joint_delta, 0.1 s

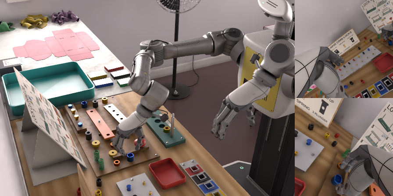R joints 84 30 -66 76 -127 81 -113, 718 20 51, 0 -1 -100, 100 -7 0, 40, tips 14 23 134, 26 79 135, 7 79 135, -11 43 71. L joints 76 93 -38 134 90 -87 63, 518 319 296, 0 0 -100, -100 0 0, 104, tips 9 10 133, 25 -112 135, 7 -113 135, -11 -113 131. Torso joints 572. Base. Camera 1088 926 882, -37 -76 -53, -90 44 0

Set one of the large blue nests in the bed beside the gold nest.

R498499499499498498501499t500502500i500498500m500498500r500500500 B500500500
